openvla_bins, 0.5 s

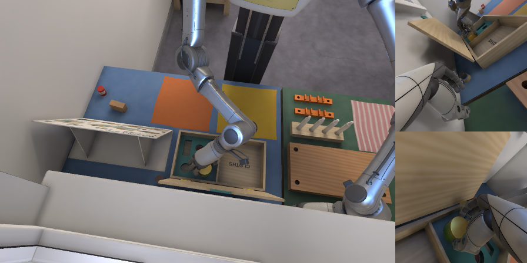R 29 142 888, -1 41 91, -93 34 -16, 48, tips 14 20 134, 26 84 135, 7 84 136, -11 77 131. L 353 297 800, -9 50 86, 100 6 7, 42, tips 14 -22 134, 25 -79 136, 6 -80 135, -11 -81 131. Base. Camera 926, 1 -42 -91

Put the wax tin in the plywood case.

128 132 136 128 128 128 81 128 128 128 128 128 128 128 128 128 128 128 128 128 128 128 128 128 128 104 128 128 128 128 128 128 128 128 128 128 128 128 128 128 128
